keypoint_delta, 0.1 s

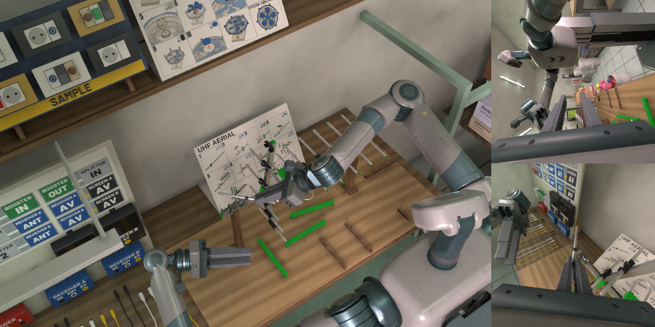R -38 1264 910, -74 66 14, 19 0 98, 7. L -80 1303 734, 98 14 11, -13 99 -8, 34. Base. Camera 1666, -5 77 64, 100 6 0

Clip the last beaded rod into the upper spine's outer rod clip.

R484460497505498536511500520 L500500500500500500500500500 B500500500
